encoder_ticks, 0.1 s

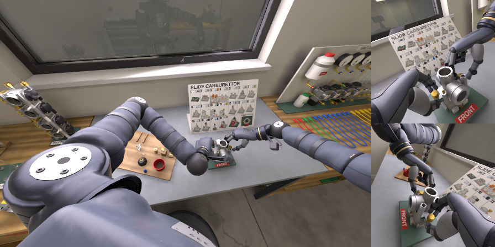R joints 81 17 -110 63 -27 54 104, 520 27 84, -28 21 -94, -5 97 24, 21, tips 16 27 123, 24 63 125, 6 64 125, -10 42 59, -22 41 53. L joints 67 36 -109 129 3 -98 136, 452 101 84, 36 -20 -91, -85 -47 -23, 21, tips 16 -29 124, 24 -65 125, 6 -66 125, -10 -43 56, -22 -41 51. Torso joints 722. Base. Head 32 48. Camera 117 42 632, 56 36 -74, 54 -84 0
2967,2246,795,2764,1741,2661,3234,21,16,27,123,24,63,125,6,64,125,-10,42,59,-22,41,53,2810,2456,804,3515,2087,934,3593,21,16,-29,124,24,-65,125,6,-66,125,-10,-43,56,-22,-41,51,722,0,0,2048,2417,2594

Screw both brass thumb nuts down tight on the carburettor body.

2956,2201,807,2679,1741,2773,3172,24,15,28,123,24,66,125,7,66,125,-10,41,61,-21,39,57,2777,2403,841,3491,2114,823,3628,24,16,-27,124,24,-66,125,6,-66,125,-10,-42,60,-22,-39,56,722,0,0,2048,2417,2594
